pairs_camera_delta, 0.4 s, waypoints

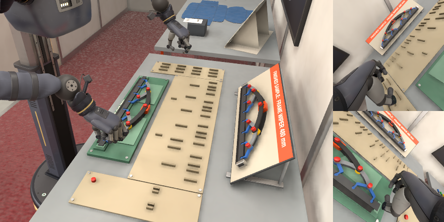R -174 95 917, -2 82 58, 99 9 -10, 11, tips 17 29 106, 17 66 108, 6 43 74, -10 40 66, -22 39 59. L 53 -261 1288, -1 82 58, -86 -31 41, 25, tips 16 -20 106, 16 -75 108, 7 -44 74, -10 -40 65, -21 -39 59. Camera 658, 2 -81 -58

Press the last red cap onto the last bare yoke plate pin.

R: position x=-34 y=+82 z=-83 rotation rx=+0.0 ry=-1.8 rz=-1.2 grip=+1 thumb thumb_x=+0 thumb_y=+0 thumb_z=+0 index index_x=+0 index_y=+0 index_z=+0 middle middle_x=+0 middle_y=+0 middle_z=-1 ring ring_x=+0 ring_y=+0 ring_z=+0 little little_x=+0 little_y=+0 little_z=+0 | L: position x=+0 y=+0 z=+0 grip=+1 thumb thumb_x=+1 thumb_y=+0 thumb_z=+0 index index_x=+1 index_y=+1 index_z=+0 middle middle_x=+0 middle_y=+0 middle_z=+0 ring ring_x=+0 ring_y=-1 ring_z=+0 little little_x=+0 little_y=+0 little_z=+0
